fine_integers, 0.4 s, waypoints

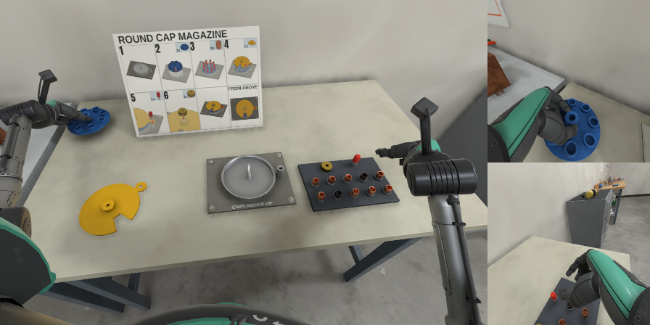R 522 -225 133, 61 35 -71, 49 -87 0, 14, tips 15 26 124, 15 67 125, 6 43 75, -10 40 66, -21 39 60. L 544 667 55, 58 -21 -78, -34 -94 0, 12, tips 15 -28 124, 15 -66 125, 7 -44 67, -10 -40 59, -21 -40 53. Base. Head 13 49. Camera 94 18 532, 61 15 -78, 23 -97 -1
52249,-22538,13344,-26470,-7000,-10872,1412,1528,2625,12411,1510,6728,12504,629,4347,7476,-985,4022,6605,-2147,3904,5960,54382,66739,5453,28192,-4954,9801,1205,1469,-2793,12406,1480,-6610,12505,655,-4386,6686,-954,-3994,5885,-2116,-3964,5308,0,0,0,2349,8479

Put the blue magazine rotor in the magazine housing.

52209,-22544,13381,-26475,-6999,-10882,1426,1539,2618,12413,1491,6766,12506,617,4339,7488,-1016,4024,6680,-2117,3976,5929,46330,63708,6926,28145,-4768,9860,0,1688,-4851,11756,1782,-4536,11808,659,-4490,6309,-1051,-4171,5623,-2109,-4047,5174,-6,-4,-2,2349,8479
